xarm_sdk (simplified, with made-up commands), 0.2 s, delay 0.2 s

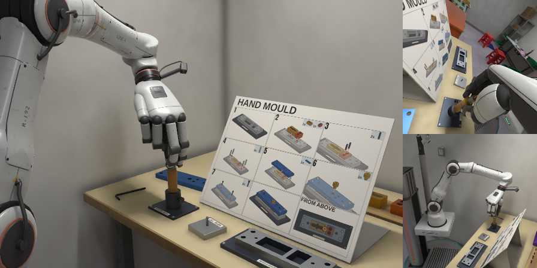R 558 -59 137, 2 -1 -100, -69 -72 -1, 18, tips 23 46 177, 34 85 178, 9 86 178, -14 61 79, -31 59 72. Base. Camera -320 -501 466, 89 37 -26, 37 -93 -2
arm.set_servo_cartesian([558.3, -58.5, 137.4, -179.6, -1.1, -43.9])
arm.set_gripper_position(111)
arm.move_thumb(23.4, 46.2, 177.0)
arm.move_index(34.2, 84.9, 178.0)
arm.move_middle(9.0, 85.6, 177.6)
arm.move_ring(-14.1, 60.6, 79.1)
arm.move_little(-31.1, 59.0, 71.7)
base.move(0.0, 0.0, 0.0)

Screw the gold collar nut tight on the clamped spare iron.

arm.set_servo_cartesian([557.3, -58.6, 136.2, -179.6, 0.1, -62.4])
arm.set_gripper_position(123)
arm.move_thumb(23.2, 44.7, 177.2)
arm.move_index(34.4, 86.7, 178.3)
arm.move_middle(9.1, 87.0, 178.0)
arm.move_ring(-14.6, 60.3, 79.5)
arm.move_little(-30.4, 58.6, 72.5)
base.move(-0.2, 0.0, 0.0)
